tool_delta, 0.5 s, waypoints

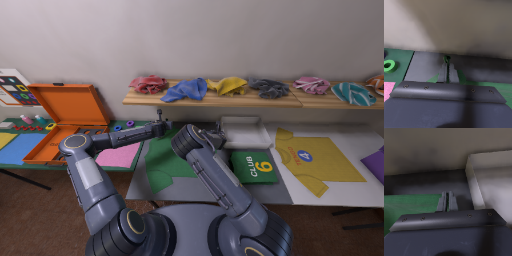R 147 690 584, 2 59 81, 100 0 -2, 5. L -174 630 615, 2 59 81, 100 0 -2, 5. Base. Head 0 48. Camera 774, 0 74 67, 100 0 0

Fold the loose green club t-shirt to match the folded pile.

R491500502506495474502 L490500504500498500502 B500500500 E501500
